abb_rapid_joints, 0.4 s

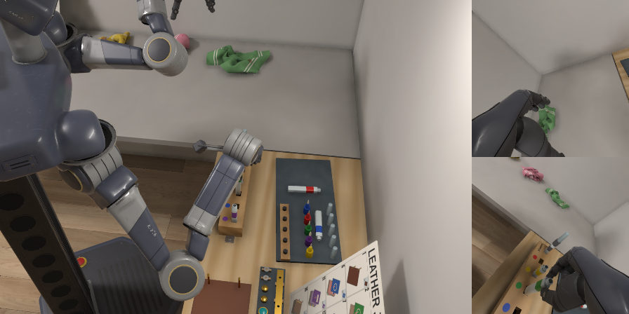R joints 57 51 -64 108 71 -88 -23, 441 -164 134, 0 0 -100, 52 86 0, 5, tips 16 33 124, 16 61 125, 7 45 63, -10 43 56, -22 42 51. L joints -32 100 49 98 -70 -112 -56, 478 262 381, 0 0 -100, -100 0 0, 96, tips 15 12 123, 21 -106 124, 4 -106 125, -13 -107 122, -28 -104 102. Torso joints 510. Base. Camera 97 -908 1041, 28 63 -72, 91 -40 0
T_ROB_R: MoveAbsJ [57.4,51.1,-63.9,108.4,71.0,-87.8,-23.3], vmax, fine, tool0;
T_ROB_R: g_MoveTo 4.7;
T_ROB_R: Set_thumb [15.5,33.3,124.0];
T_ROB_R: Set_index [15.9,61.3,125.3];
T_ROB_R: Set_middle [6.9,44.7,63.0];
T_ROB_R: Set_ring [-10.5,43.3,55.6];
T_ROB_R: Set_little [-21.9,42.0,50.7];
T_ROB_L: MoveAbsJ [-32.0,100.1,49.0,98.3,-70.2,-112.4,-56.3], vmax, fine, tool0;
T_ROB_L: g_MoveTo 96.0;
T_ROB_L: Set_thumb [15.1,12.0,123.1];
T_ROB_L: Set_index [21.1,-105.7,124.2];
T_ROB_L: Set_middle [4.0,-106.2,125.3];
T_ROB_L: Set_ring [-12.5,-106.9,121.5];
T_ROB_L: Set_little [-28.1,-104.4,102.2];
Set_torso [510.4];
Set_base [0.0,0.0,0.0];

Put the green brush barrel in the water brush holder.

T_ROB_R: MoveAbsJ [60.1,47.5,-65.2,109.8,69.0,-85.5,-25.8], vmax, fine, tool0;
T_ROB_R: g_MoveTo 0.0;
T_ROB_R: Set_thumb [16.1,44.1,120.9];
T_ROB_R: Set_index [17.4,50.4,122.0];
T_ROB_R: Set_middle [6.8,44.2,63.6];
T_ROB_R: Set_ring [-10.3,42.8,55.7];
T_ROB_R: Set_little [-21.3,41.5,51.1];
Set_base [0.1,0.0,0.0];
